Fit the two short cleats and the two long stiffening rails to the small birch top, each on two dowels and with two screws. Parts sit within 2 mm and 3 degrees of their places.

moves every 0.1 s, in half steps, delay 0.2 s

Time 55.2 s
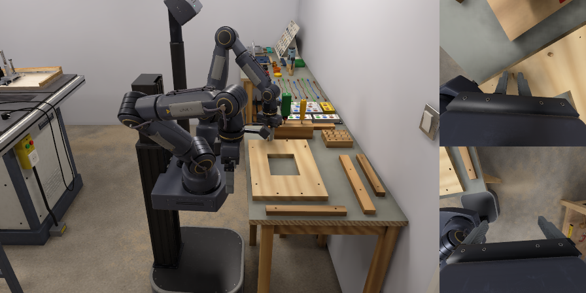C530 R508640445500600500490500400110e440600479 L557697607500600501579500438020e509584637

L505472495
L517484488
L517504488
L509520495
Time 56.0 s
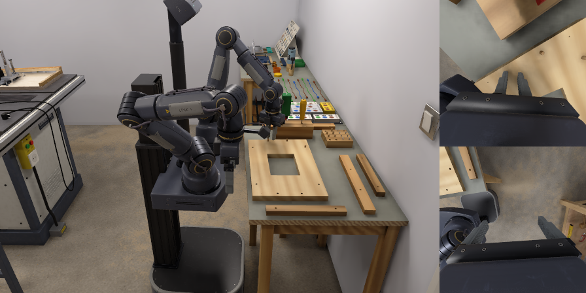C530 R508640445500600500490500400110e440600479 L560694605500600501579500438021e511584636

L498538502
L498536502
hold
hold
L498526502
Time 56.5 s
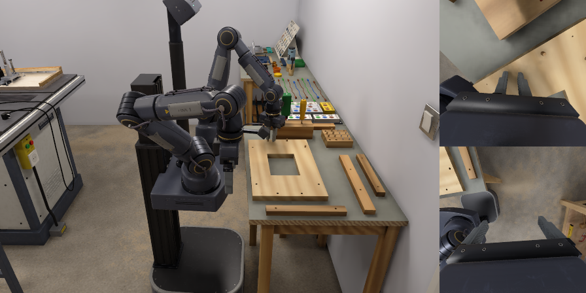C530 R507640445500600500490500400110e440600479 L560696605499600501579501438021e513584635

L498512502
L498492502
L504474499
L529466494
L559476490
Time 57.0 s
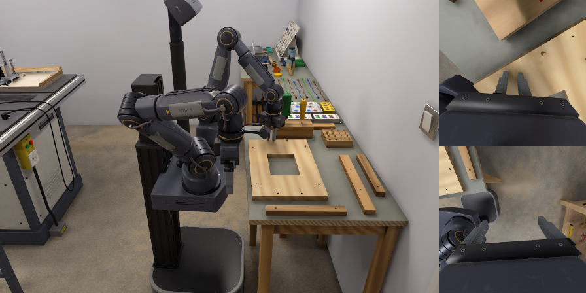C530 R508640445500600500490500400110e440601479 L560696605499600501579501438020e512584636

L587488487
L603494483
L609498484
L609498488
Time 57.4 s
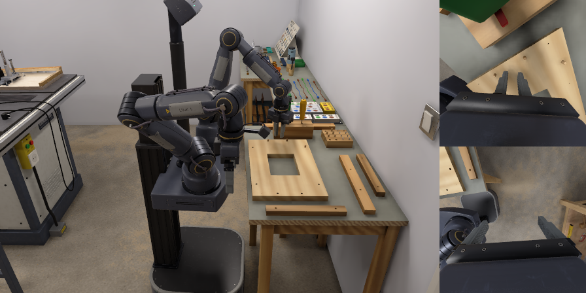C530 R508640445500600500490500400110e440600479 L572691603500600500579500438020e517585633

L609498498
L608498510
L604498523
L607498532
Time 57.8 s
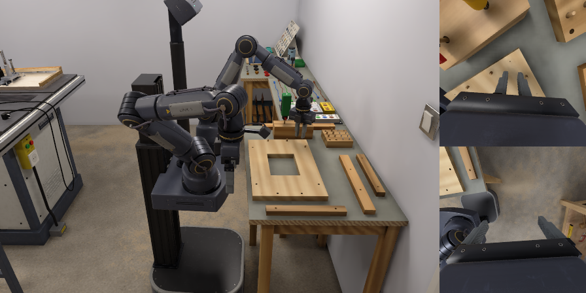C530 R508640445500600500490500400110e440600479 L596690601499600500579500438020e533592625

L601498533
L591498531
L570496525
L547498518
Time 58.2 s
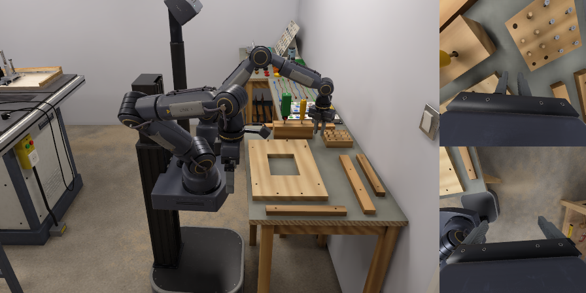C530 R508640445500600500490500400110e440600479 L616690605499600500579500438020e548603623

L521498509
hold
hold
hold
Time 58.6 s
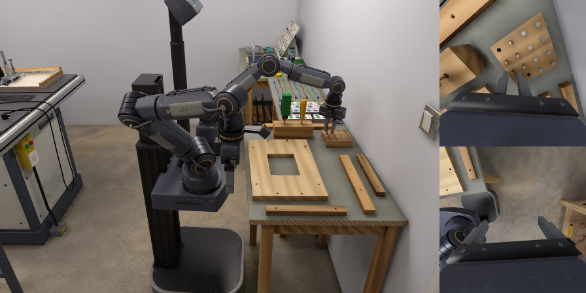C530 R508640445500600500490500400110e440601479 L630690610500600500579500438020e555611622

hold
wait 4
L498510502
L498522502
L498526500
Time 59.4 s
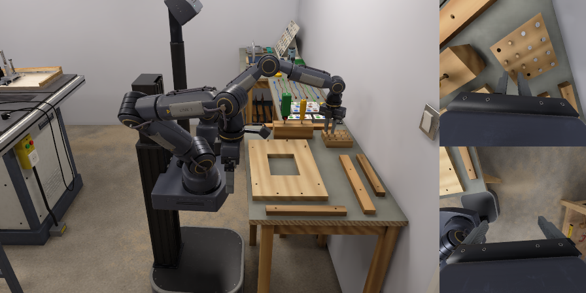C530 R508640445500600500490500400110e440600479 L629690610500600500579500438020e555611622

L498518500
L498508502
hold
hold
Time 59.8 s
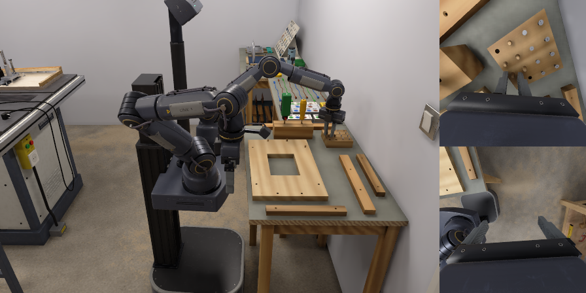C530 R508640445500600500490500400110e440600479 L629694610500600500579500438020e556612622

hold
L498498500500500500480
hold
hold
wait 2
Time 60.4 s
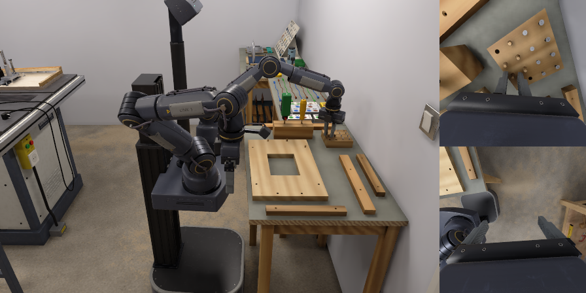C530 R508640445500600500490500400110e440600479 L629695610500600500579500438020e556612622

hold
L498494502
L498484502
L500472502
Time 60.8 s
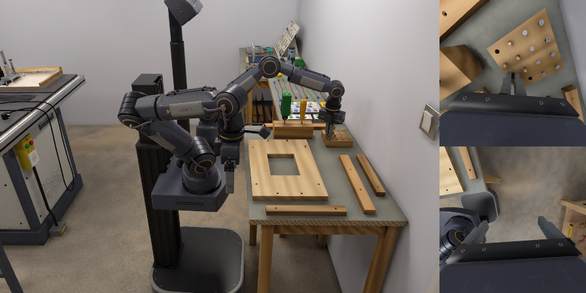C530 R508640445500600500490500400110e440600479 L629695610500600500579500438006e556612622

L500462500
L492462487
L483472466500502500500
L476484441500506500500
